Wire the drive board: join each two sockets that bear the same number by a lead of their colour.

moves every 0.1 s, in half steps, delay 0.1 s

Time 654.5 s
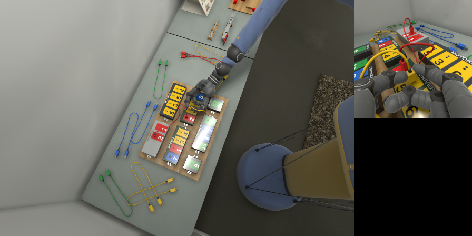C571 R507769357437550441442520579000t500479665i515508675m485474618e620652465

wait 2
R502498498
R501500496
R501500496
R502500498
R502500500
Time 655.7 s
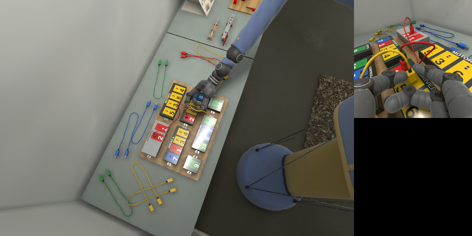C571 R507770356437550440442520579000t500479665i515508675m485474618e620653464

R502500500
R502502502
hold
hold
hold
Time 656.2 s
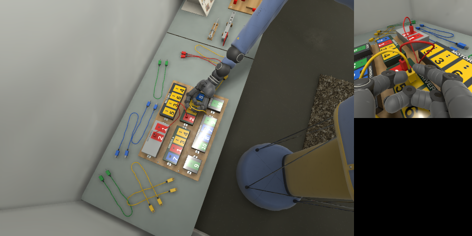C571 R507770357437550440442520579000t500479665i515508675m485474618e620653464

R502502500
hold
R502502498
hold
hold
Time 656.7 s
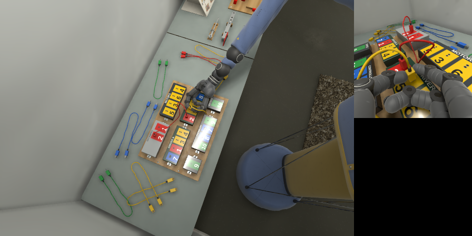C571 R507771357437550440442520579000t500479665i515508675m485474618e620653464

hold
hold
hold
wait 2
R502492498
R502486498
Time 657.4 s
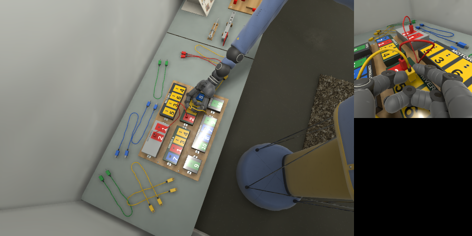C571 R507771357437550440442520579000t500479665i515508675m485474618e620653464

R502476498e501484506
R502464498
R502450498
R504446497
R504462497
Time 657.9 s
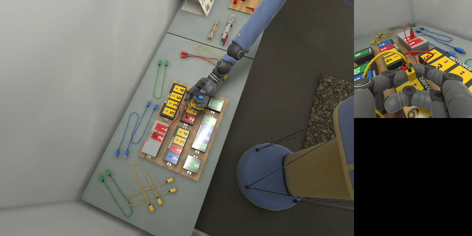C571 R507763357437550441442520579000t500479665i515508675m485474618e621649466

hold
hold
hold
R502496498
hold
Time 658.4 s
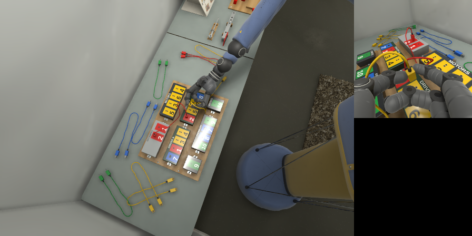C571 R507760357437550441442520579000t500479665i515508675m485474618e623647467

hold
R501478504502498502500
R499458515507496503500
R495450538518488509500
R491458557531480514500
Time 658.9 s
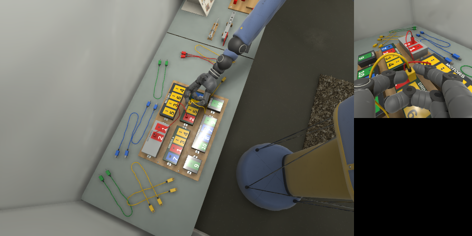C571 R506755359437551441440516578000t500479665i515508675m485474618e624645468

R490472563538476515500e517456513
R490480561538476515500e510460510
R489488557538474515500
R490492553536474515500
R492492549538472515500
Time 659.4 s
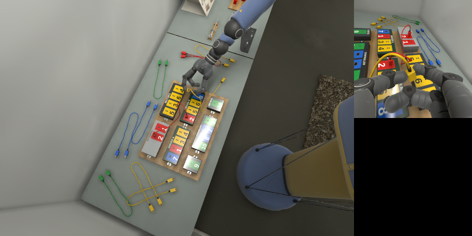C571 R503750376441560445424483563000t500479665i515508675m485474618e629635471

R493492546537472513500
R493494546535472513500
R493496546535470513500
R495498544535468513500
R492496542535470511500
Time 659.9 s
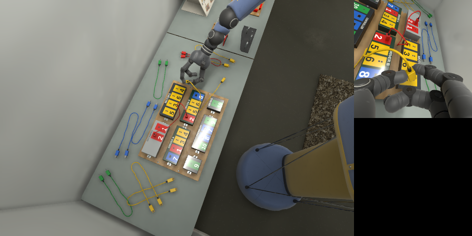C571 R501749388446569451416456531000t500479665i515508675m485474618e630630472

R492498542535470509500
R492498542533468510500
R494504542533466510500e483488497
R494506540533466510500
R492510540533466510500
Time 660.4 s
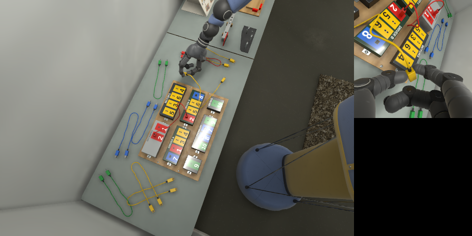C571 R498751400452577457418444492000t500479665i515508675m485474618e628628472

R494516540532464508500
R493520536530464508500
R495526534530464506500
R496534531530464506500
R496538529530462506500
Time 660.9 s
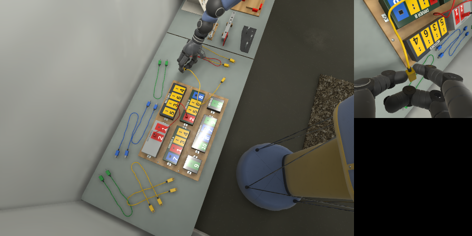C571 R496757411459584464432445452000t500479665i515508675m485474618e623627471

R497544523530462506500e454504485
R496550519529462504500
R496558511527462505500
R499566506525464503500
R502558502519472502500
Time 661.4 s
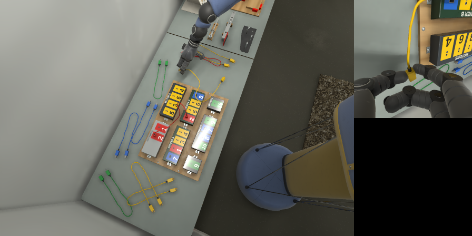C571 R495771416465589472458458420000t500479665i515508675m485474618e612629467

R502548500513482502500
R502534500506492501500
R504524499
R502510498502500500500
hold
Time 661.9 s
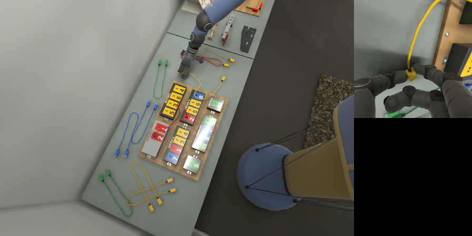C571 R495782417468591474468464413000t500479665i515508675m485474618e605633463

R502496498t500501501
Rt500503501
Rt500505500
Rt500507499
Rt500508497
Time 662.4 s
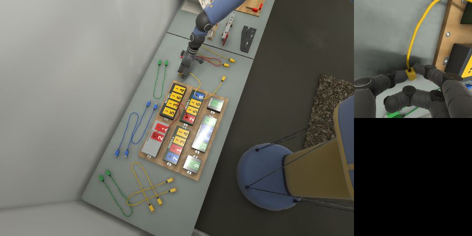C571 R495782417468591475468464412000t500479667i515508675m485474618e605633463

Ri500505500
Rt500504498
Rt500502498i500504499
Rt500497499i500504499
Rt500495500i500505500
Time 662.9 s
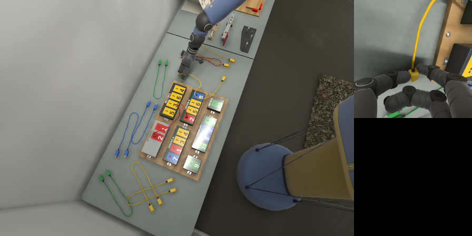C571 R495783417468591475468464412000t500483665i515515675m485474618e605633463

Rt500495500i500506501
Rt500497501i500503501
Rt500500502i500500501
hold
Ri500498501
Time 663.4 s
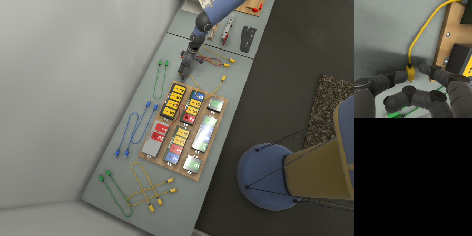C571 R495782417468591475468464412000t500478666i515520676m485474618e605633463

hold
hold
hold
R502482498i500500501e498492500
R502466500e503484504
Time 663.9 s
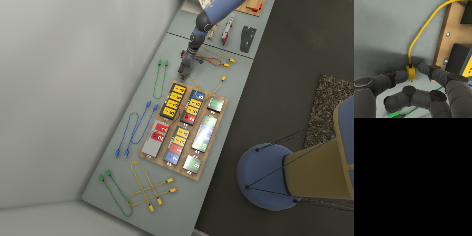C571 R495782417468591475468464412000t500479667i515519677m485474618e605633463

R502444500e510476508
R502428500
R501412496
R502406498
R501414496
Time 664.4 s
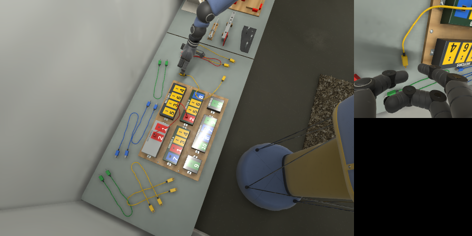C571 R495766417467591475468464412000t500479667i515519678m485474618e610627466

R504426497e514476507
R501442496e509478504
R502456498
R502474498
hold
